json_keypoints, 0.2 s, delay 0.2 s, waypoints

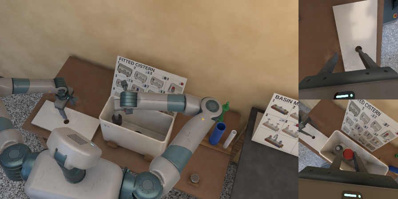R 506 -59 335, 37 12 -92, 32 -95 0, 41. L 558 312 68, 0 0 -100, -99 16 0, 85. Base. Camera -211 -263 1643, 52 7 -85, 20 -98 4
{"right": {"points": [462.4, -74.2, 445.9, 496.6, -30.6, 335.2, 516.1, -88.1, 335.2]}, "left": {"points": [557.8, 311.8, 188.2, 506.1, 320.0, 68.2, 609.6, 303.5, 68.3]}, "base": [0.0, 0.0, 0.000]}

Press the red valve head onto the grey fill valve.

{"right": {"points": [472.8, -21.4, 422.0, 504.7, 20.9, 311.6, 525.9, -22.5, 311.7]}, "left": {"points": [557.7, 310.9, 188.0, 506.2, 319.3, 67.9, 609.6, 303.0, 68.1]}, "base": [0.1, 0.1, 0.000]}
